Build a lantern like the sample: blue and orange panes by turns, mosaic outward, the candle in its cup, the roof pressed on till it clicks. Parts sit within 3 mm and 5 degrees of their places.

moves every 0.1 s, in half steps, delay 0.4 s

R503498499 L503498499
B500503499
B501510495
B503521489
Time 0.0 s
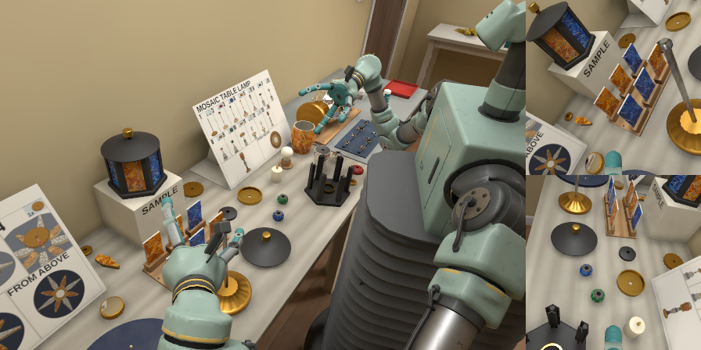C537 R550614481434536434438524575142t500418647i571541647m429541647e627652512 L477615357483530594598502518142t500582647i571459647m429459647e546631282

B505532483
B507542478
B508551473
B509558470
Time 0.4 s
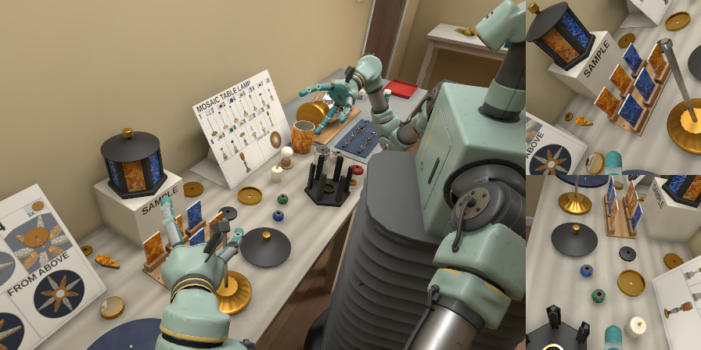C537 R551614479433535435439524576142t500418647i571541647m429541647e627652508 L476615356484531594599502516142t500582647i571459647m429459647e543631279

B510563467
B512566465
B512568463
L500498500 B512569464
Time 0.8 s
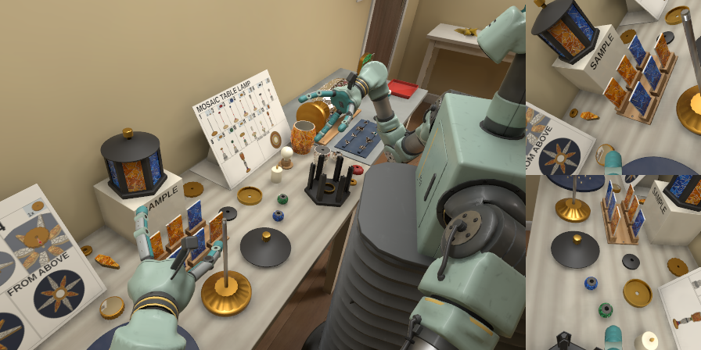C537 R548614465428536440445524580142t500418647i571541647m429541647e627652489 L464615347491530595600502509142t500582647i571459647m429459647e526631267

B511567465
B510564467
R504498502 B509559469
B508552472
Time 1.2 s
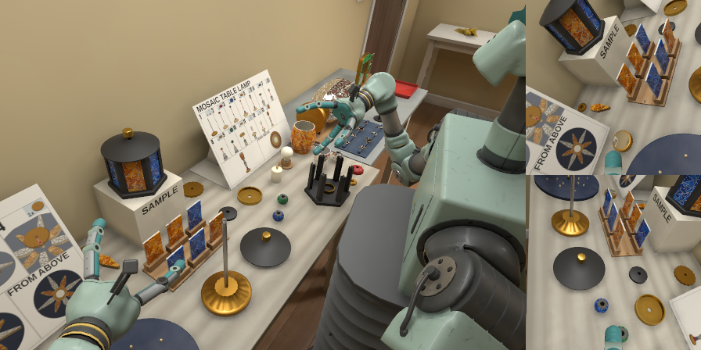C537 R544614446423536448454524585142t500418647i571541647m429541647e624652462 L448615338501530595600502499142t500582647i571459647m429459647e502631252

B507543477
B506534482
B504524487
B502513493
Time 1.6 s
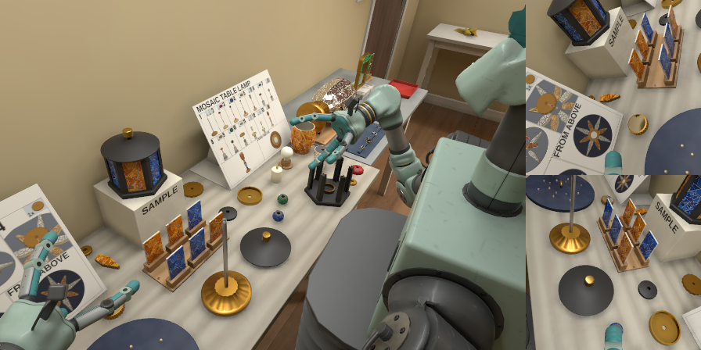C537 R538614430418536455462524589142t500418647i571541647m429541647e620652439 L433615331509530595599501490142t500582647i571459647m429459647e479631240

hold
hold
hold
hold
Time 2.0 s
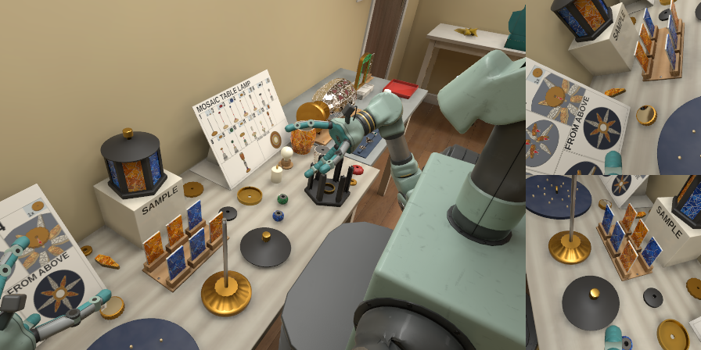C537 R535614423417536458465524591142t500418647i571541647m429541647e618652429 L426615328513530594599501486142t500582647i571459647m429459647e468631236

hold
hold
hold
hold
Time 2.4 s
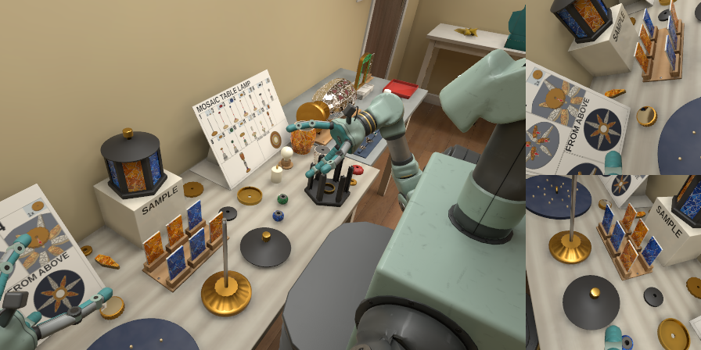C537 R536614424417536458465524591142t500418647i571541647m429541647e618652429 L427615329513530594599502486142t500582647i571459647m429459647e468631236

hold
R503502499 L503502499
R503516499e499518502 L503516499e498518504
R501534498e497536501 L501534498e498536504
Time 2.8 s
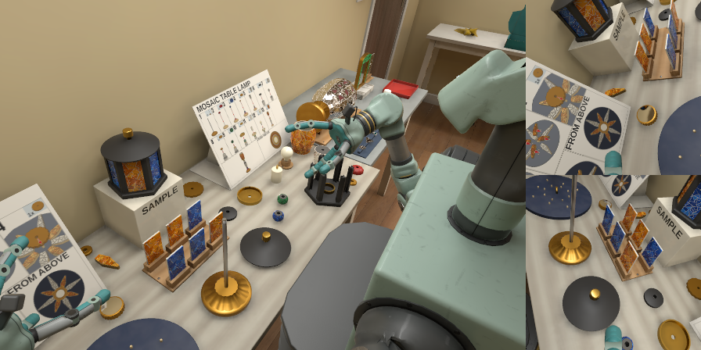C537 R535614424417536458465524591142t500418647i571541647m429541647e617652429 L427615329513530594599502486142t500582647i571459647m429459647e468631236

R501550498e500552500 L503550499e498552504
R500556500e500556500 L502556501e499556502
R502552501e499554502 L502552501e498554504
R503540499e496544505 L503538499e496544503
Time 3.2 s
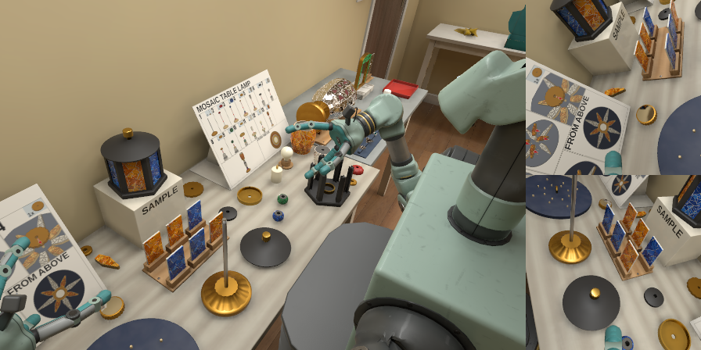C537 R536617424417536458465524591142t500418647i571541647m429541647e618654429 L427618329513530594599502486142t500582647i571459647m429459647e469633236

hold
R503506499
hold
hold
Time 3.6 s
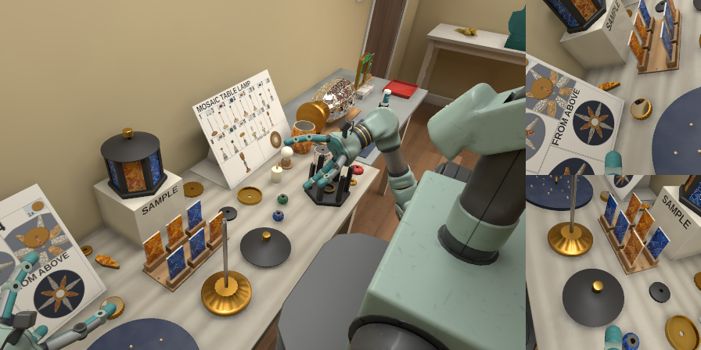C537 R535625424417536458465524591142t500418647i571541647m429541647e618663428 L427627329513530594599501486142t500582647i571459647m429459647e469642236

hold
R500504515500500496500t500502500i498499500m502499500
R495508535502502492500t500511500i491495500m509495500
R488514567502502481500t500512500i490494500m510494500
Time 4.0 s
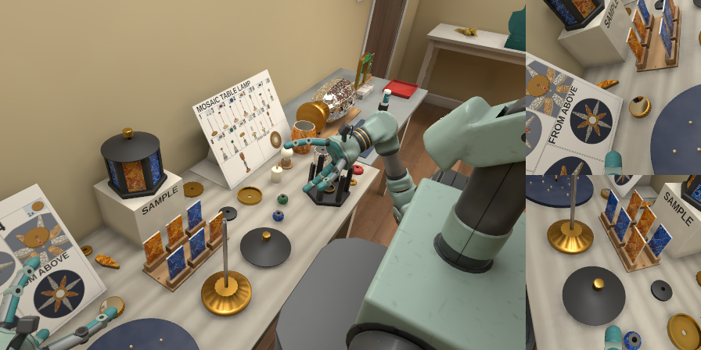C537 R535626424417536458465524591142t500418647i571541647m429541647e617664429 L427627329513530594599502486142t500582647i571459647m429459647e468643236

R484520592505504471500t500510500i491495500m509495500
R481524608505506460500t500507499i491495499m509495499e510406578
R478526613509510453500t500506500i491495500m509495500e503390583
R479524612509512447500t500505500i491495500m509495500e492380583
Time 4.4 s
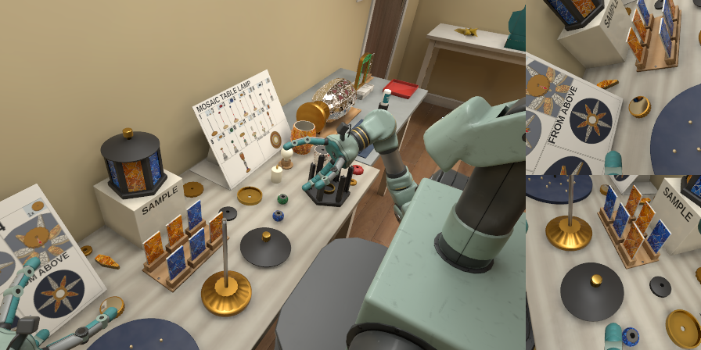C537 R535628428418539459467525591129t500427647i563536647m437536647e619661431 L427627329513530594599502486142t500582647i571459647m429459647e468643236

R478522609511514443500t500506500i490494500m510494500e482374577
R480522605514516442500t500507500i490494500m510494500e468376569
R481524603514518442500t500508500i490494500m510494500e451388559
R482526600515520443500t500508500i490494500m510494500e438402548
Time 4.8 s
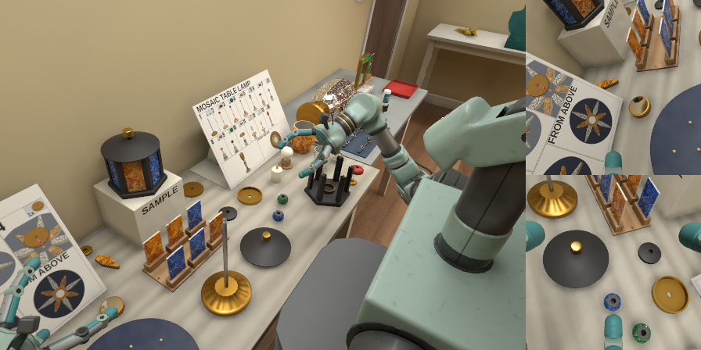C537 R531633446428559463476529593108t500436647i553530647m447530647e620645444 L427627329513530594599502486142t500582647i571459647m429459647e468643236

R482530600518520442500t500508500i490494500m510494500e422418539
R481534597520520443500t500508500i490494500m510494500
R479540596519520445500t500508500i495497500m505497500
R478548594520520448500t500511500i495497500m505497500e407432519
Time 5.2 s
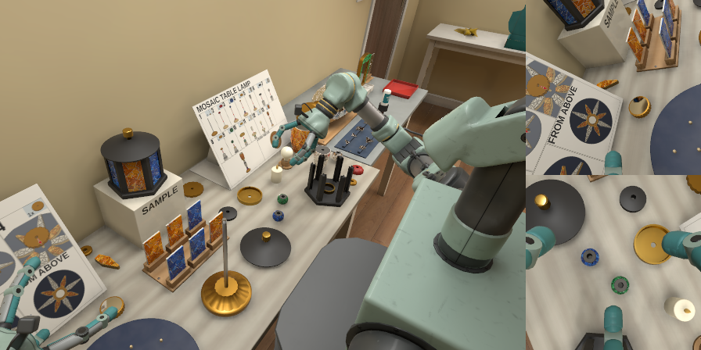C537 R528637463448581473494528596084t500445647i541524647m459524647e613626454 L427627329513530594599502486142t500582647i571459647m429459647e468643236

R479558592521520450500t500512500e406434513
R483572585521518455500t500504499i492496498m508496498e412450505
R487584571520516461500t500519494i475486489m525486489e416468501
R491582549516512470500t500505499i494497498m506497498e436490495
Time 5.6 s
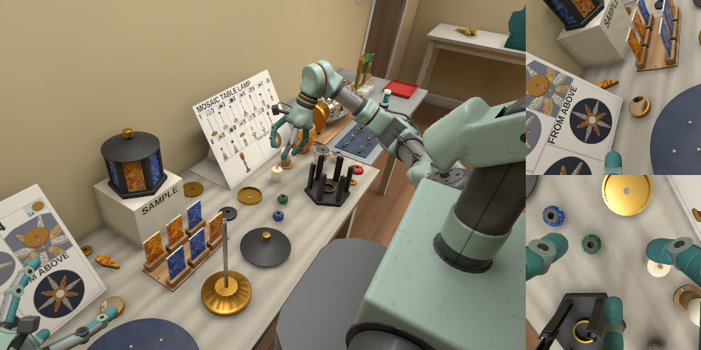C537 R525646481477596487513516598061t500457647i532518647m468518647e599615459 L427627329513530594599502486142t500582647i571459647m429459647e468643236

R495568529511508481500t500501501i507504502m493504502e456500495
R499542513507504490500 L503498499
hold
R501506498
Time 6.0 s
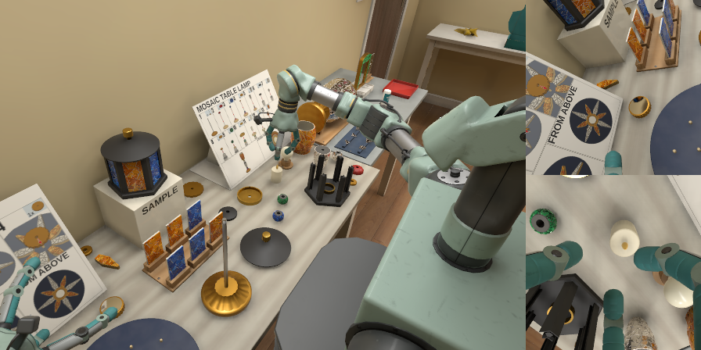C537 R523657492496600497523504597028t500471644i516509641m484509641e587608460 L427627329513530594599502486142t500582647i571459647m429459647e469643236

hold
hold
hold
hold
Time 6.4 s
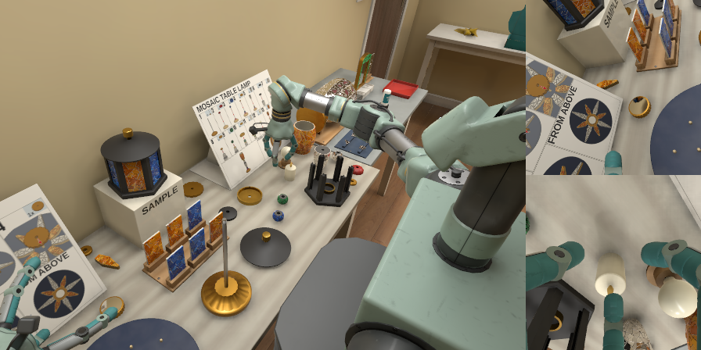C537 R523663494500600500525500597053t500466646i530517646m470517646e584609459 L427627329513530594599502486142t500582647i571459647m429459647e468643236

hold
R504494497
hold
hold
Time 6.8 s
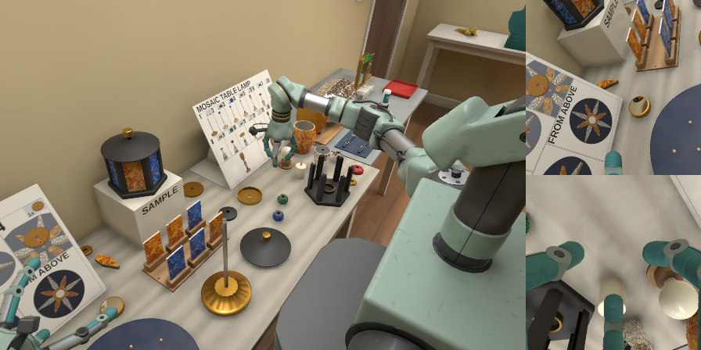C537 R523663494500600500525500597053t500465646i530517646m470517646e584609459 L427627329513530594599502486142t500582647i571459647m429459647e469643236

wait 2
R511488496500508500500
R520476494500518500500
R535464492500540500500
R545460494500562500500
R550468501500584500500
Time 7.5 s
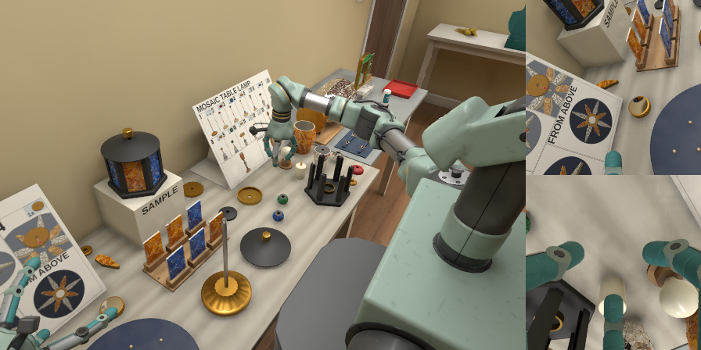C537 R523663494500600500525500597053t500465646i530517646m470517646e585609459 L427627329513530594599502486142t500582647i571459647m429459647e468643236

R551478508500600500500
R547492513500608500500
R547500517500612500500
R544506518500612500500
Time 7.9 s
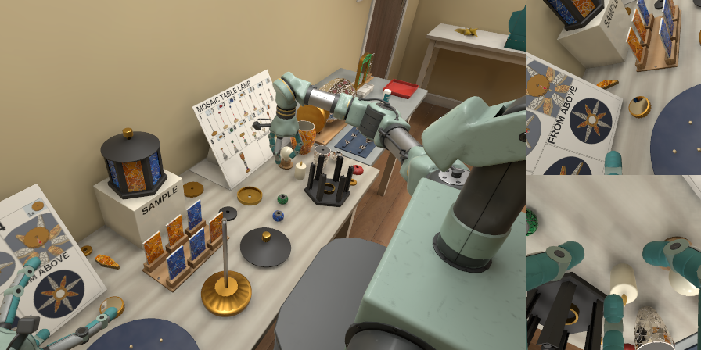C537 R528658493500600500546500589053t500465646i530517646m470517646e591607460 L427627329513530594599502486142t500582647i571459647m429459647e468643236

R548510520500612500500
R546516519500606500500
R547522517500596500500
R536526512500576500500
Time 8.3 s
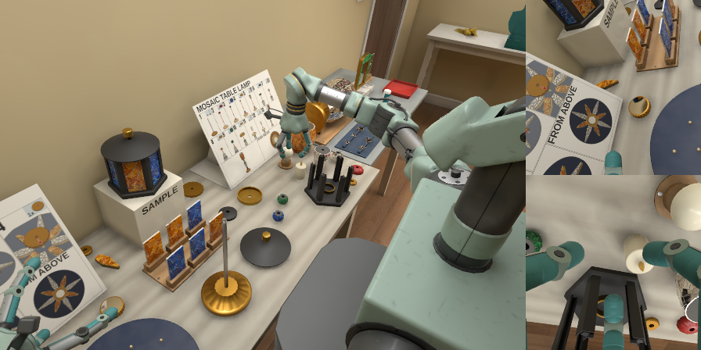C537 R535657495500600500588500548053t500465646i530517646m470517646e597608460 L427627329513530594599502486142t500582647i571459647m429459647e468643236

R525526507500554500500
R514518504500530500500
hold
hold
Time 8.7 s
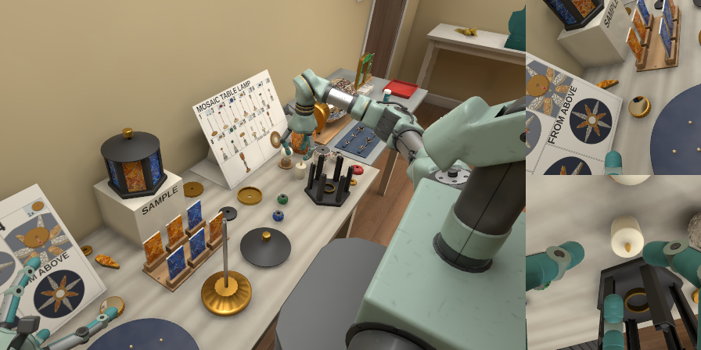C537 R543660498500600500600500493053t500465646i530517646m470517646e601611459 L427627329513530594599502486142t500582647i571459647m429459647e468643236

hold
hold
R499510497502500501500
R497524496
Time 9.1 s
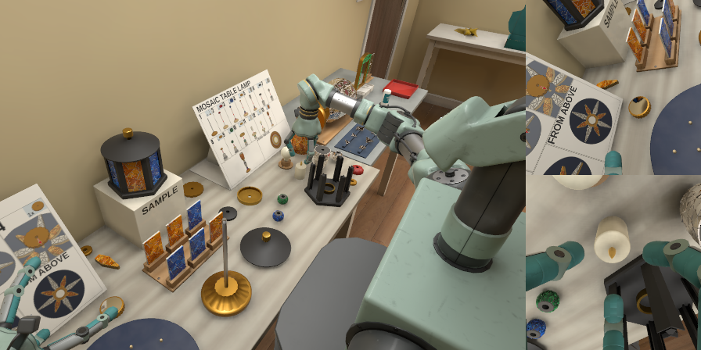C537 R545663499500600500597500475053t500465646i530517646m470517646e602613459 L427627329513530594599502486142t500582647i571459647m429459647e468643236

R497542496
R499554497
R501558498
R501554498
R501540498
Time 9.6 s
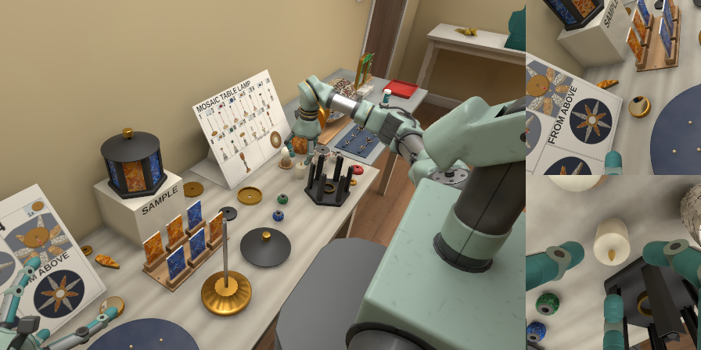C537 R545665499500600500597500475053t500465646i530517646m470517646e602614459 L427627329513530594599502486142t500582647i571459647m429459647e468643236

R501526498t500504500i497498500m503498500
Ri496498500m504498500
R501504498t500504500i496498500m504498500
Rt500504500i496498500m504498500
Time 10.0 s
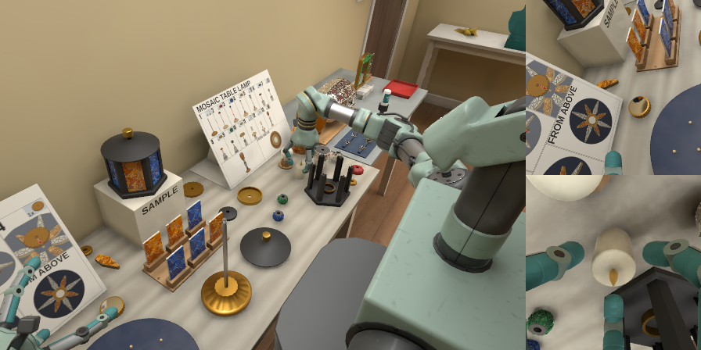C537 R544674499500600500597500475053t500465646i530517646m470517646e602619458 L427627329513530594599502486142t500582647i571459647m429459647e468643236

Rt500504500i496498500m504498500
Rt500504500i496498500m504498500
Rt500504500i496498500m504498500
Rt500504500i496497500m504497500
